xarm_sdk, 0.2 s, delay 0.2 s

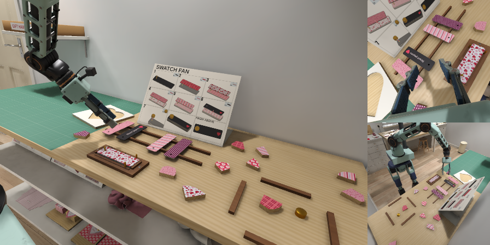R 496 362 100, 54 -36 -76, -55 -83 0, 62. Camera 70 -263 413, 76 52 -40, 59 -80 7
arm.set_servo_cartesian([495.6, 361.8, 100.1, 179.9, -40.4, -33.6])
arm.set_gripper_position(381)

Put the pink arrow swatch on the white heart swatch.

arm.set_servo_cartesian([522.7, 397.9, 94.6, 180.5, -41.3, -7.2])
